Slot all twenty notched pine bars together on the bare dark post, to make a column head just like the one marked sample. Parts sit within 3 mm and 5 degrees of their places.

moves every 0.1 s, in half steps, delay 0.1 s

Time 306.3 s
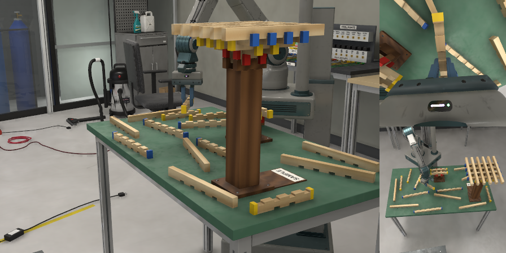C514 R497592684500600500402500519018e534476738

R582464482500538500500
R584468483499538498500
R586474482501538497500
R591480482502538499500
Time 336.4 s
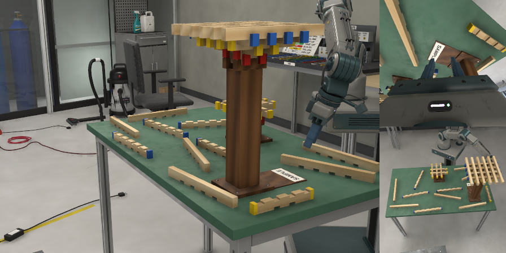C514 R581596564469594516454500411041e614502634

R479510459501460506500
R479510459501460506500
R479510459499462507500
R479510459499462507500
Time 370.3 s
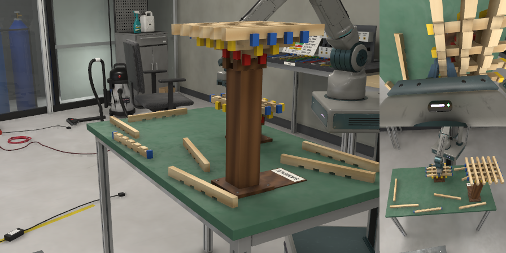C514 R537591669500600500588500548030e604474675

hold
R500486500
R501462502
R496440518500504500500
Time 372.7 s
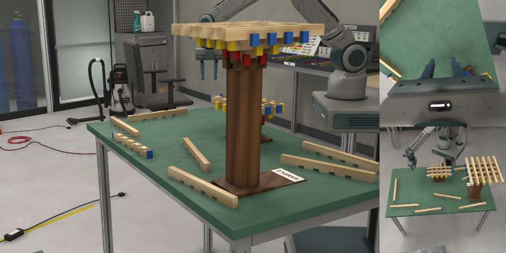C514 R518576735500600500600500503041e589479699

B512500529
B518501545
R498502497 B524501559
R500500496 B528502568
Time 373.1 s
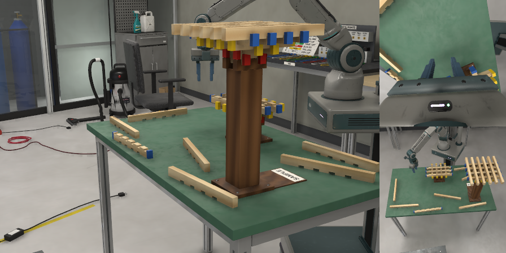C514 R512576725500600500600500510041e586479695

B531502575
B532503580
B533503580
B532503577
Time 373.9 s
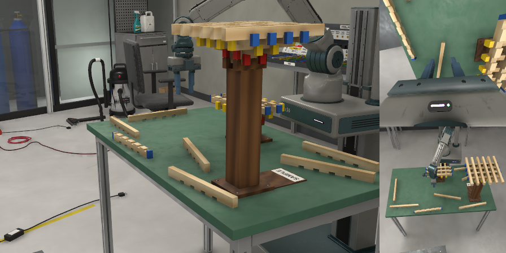C514 R493576658500600500588500548041e572479660

R499500503 B509501519
R500498504
hold
hold
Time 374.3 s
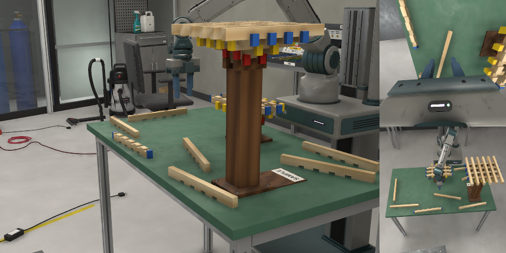C514 R492576647500600500584500554041e571479653

hold
R500500500
hold
hold
hold
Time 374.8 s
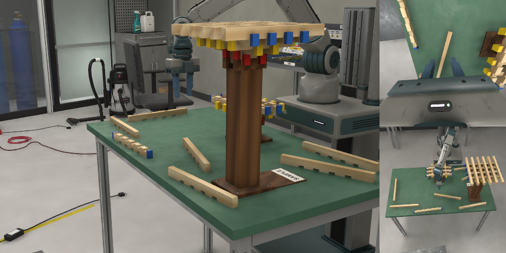C514 R492576647500600500584500554041e571479654

R496502497499490498500 B500500500
R494506497497480499500
R490510494496472497500
R489510492495466496500
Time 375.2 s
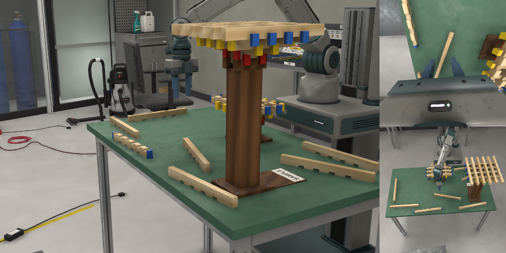C514 R491577647501600499579500562041e570479654

R487512493495462496500
R485512494495460496500
R487512493495460496500
R487512493497460495500
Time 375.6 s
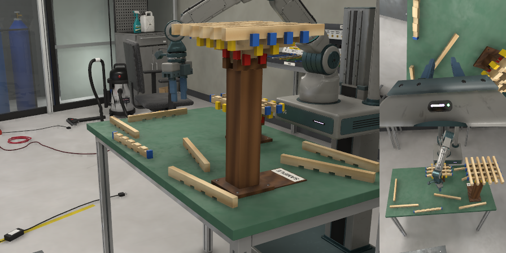C514 R488580645506600496556500583041e564483657

R487512493497462495500
R487512493497462495500
R487512493497462495500
R487512493499460494500
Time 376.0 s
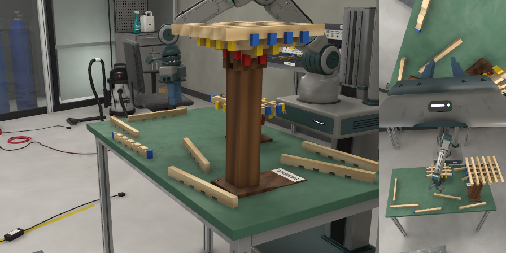C514 R486582644510599496534500594041e560486658

R485512494499460494500
R486512496499462494500
R488512495499462494500
R488512495499462494500
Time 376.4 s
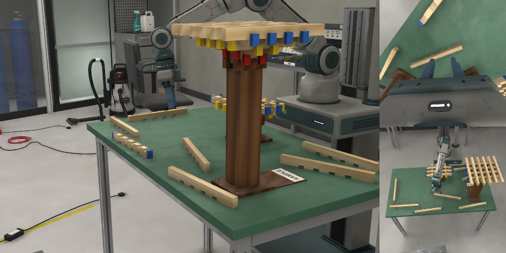C514 R483584643516599499506500600041e554492659

R488512495499462494500
R486512496502462495500
R486512496502460495500
R486512496502460495500
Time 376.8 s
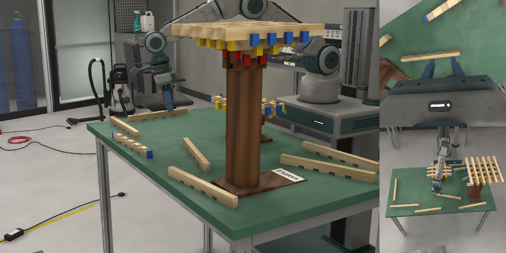C514 R480587642520598504478500597041e549498659

R485512497502462495500
R485512497503462494500
R486512496504460495500
R486512496504460495500
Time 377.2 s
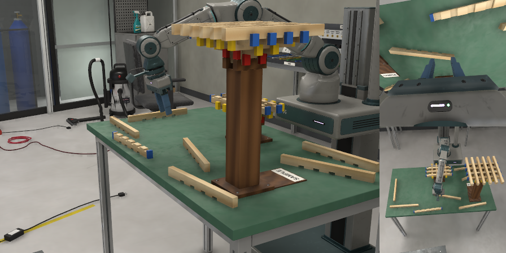C514 R477589641522597512451500587041e545505658

R485512497504462495500
R483514498504462495500
R485512497504462495500
R486510496505462497500
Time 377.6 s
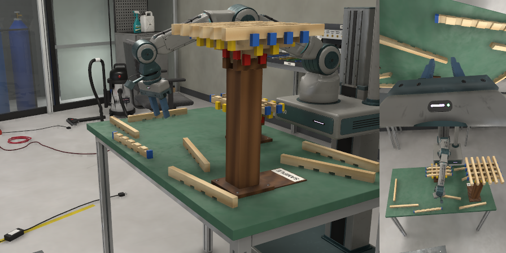C514 R474592640521595521428500570041e542512655

R484512495505460497500
R482512496505460497500
R483514498505462497500
R485512497506462499500
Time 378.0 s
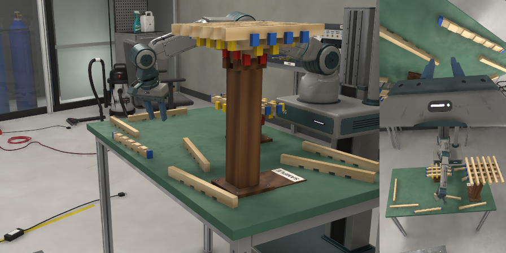C514 R470595640516594530411500546041e541518653

R484512495506460499500
R482512496506460499500
R482514496506462499500
R484514495507462501500
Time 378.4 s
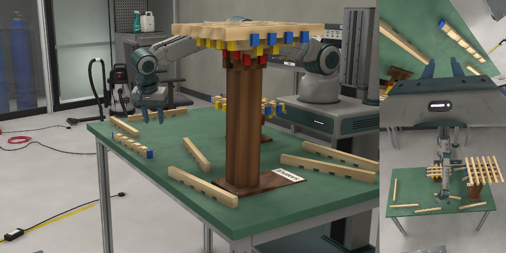C514 R466598639507592538401500516041e541522650

R483514494505460502500
R482512496505460502500
R482514496507462501500
R483514494507462501500
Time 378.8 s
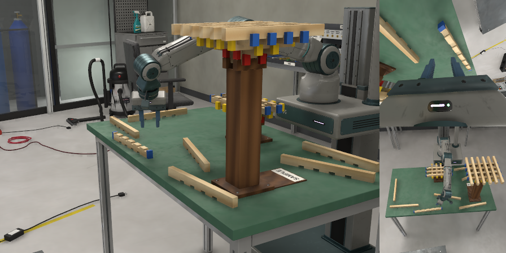C514 R463600638496591542400500491041e542522648

R483516494505462502500
R484514495506460503500
R484516495506460503500
R485518494505464504500
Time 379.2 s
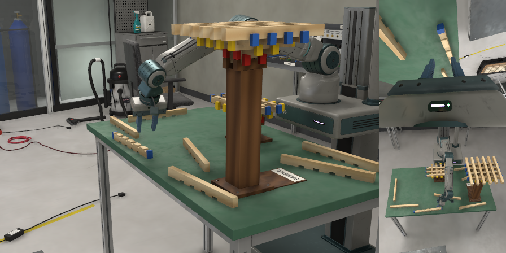C514 R459603637483588544407500463041e544521646

R488518495504472503500
R494518497504480503500
R496512497
hold
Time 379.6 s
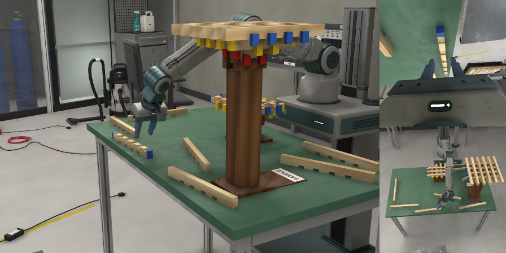C514 R457607636473587542416500446041e545519645

hold
hold
R502524499500498500500
R503550498
R502562499
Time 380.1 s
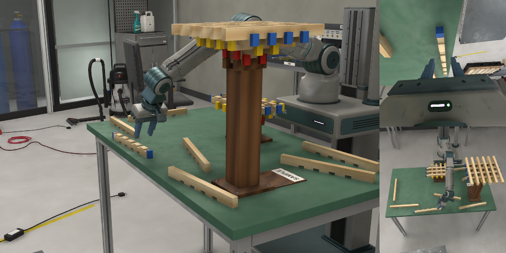C514 R457609636473587542416500446041e545520645

R499554498
R500542500
R500530500
R500514500
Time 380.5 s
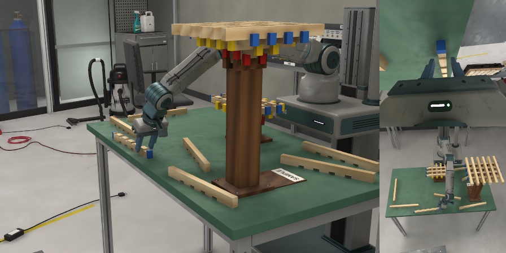C514 R457621636473587542416500446041e543528643

hold
hold
R500500500500500500460
hold
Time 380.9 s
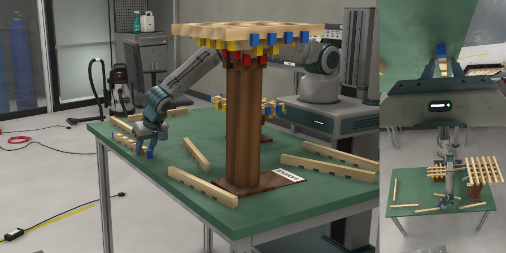C514 R457622636473587542416500446039e543528643

hold
hold
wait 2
R503472501
R505446504500504500500
